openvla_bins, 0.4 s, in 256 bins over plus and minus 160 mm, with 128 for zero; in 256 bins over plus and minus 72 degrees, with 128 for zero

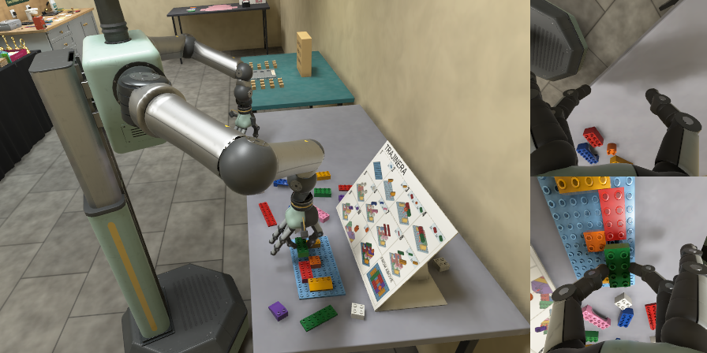R 108 198 1009, 6 83 56, -100 9 -2, 25, tips 0 -22 144, 23 86 142, 0 21 146, -23 87 141. L -77 -156 1539, 6 82 57, 68 -45 58, 76, tips 0 48 145, 23 -102 129, 0 -46 146, -23 -101 131. Base. Camera 1558, -6 -82 -57

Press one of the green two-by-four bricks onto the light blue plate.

129 130 130 128 127 128 20 128 128 128 128 128 128 128 128 128 128 128 128 128 128 128 128 128 128 154 128 128 128 128 128 128 128 128 128 128 128 128 128 128 128
